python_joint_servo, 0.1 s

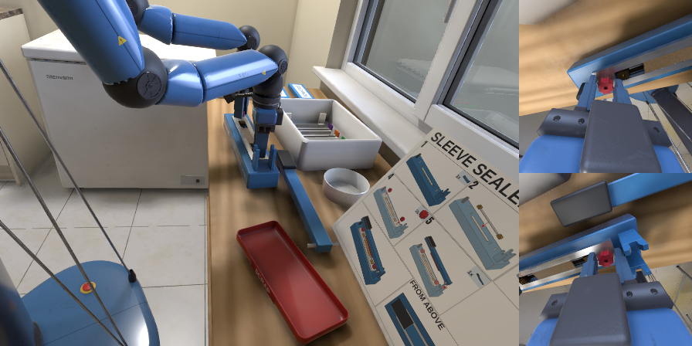R joints -12 20 75 0 -96 40, 548 -119 865, 0 0 -100, -48 -88 0, 33. L joints -11 37 48 0 -85 -41, 629 113 865, 0 0 -100, -78 -63 0, 33. Torso joints 759. Base. Camera 114 -689 1255, 52 66 -54, 83 -55 11
right.servo_j([-0.205, 0.350, 1.315, -0.001, -1.669, 0.707])
right.gripper.move(0.033)
left.servo_j([-0.184, 0.638, 0.845, 0.004, -1.484, -0.710])
left.gripper.move(0.033)
torso.move(0.759)
base.move(0.000, 0.000, 0.000)

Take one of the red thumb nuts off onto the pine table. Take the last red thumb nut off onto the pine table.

right.servo_j([-0.207, 0.347, 1.322, -0.006, -1.667, 1.188])
left.servo_j([-0.184, 0.637, 0.845, 0.003, -1.485, -1.189])
